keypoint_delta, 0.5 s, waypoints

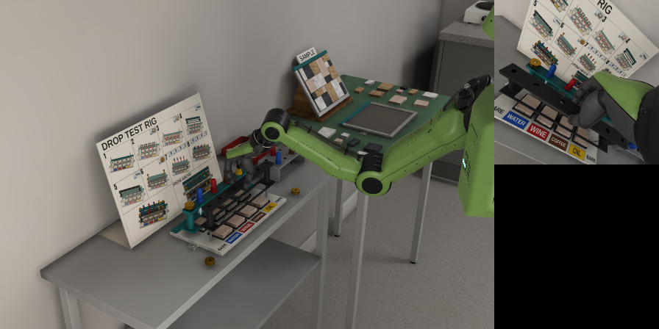R -24 856 1495, 0 100 0, -84 0 55, 23, tips 16 27 124, 23 65 125, 6 64 125, -10 43 56. Base. Camera 972, 0 47 88, 100 0 0

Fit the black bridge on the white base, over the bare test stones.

R500534500487500508512500491t502519495i499489497m499492496r500500500 B500500500
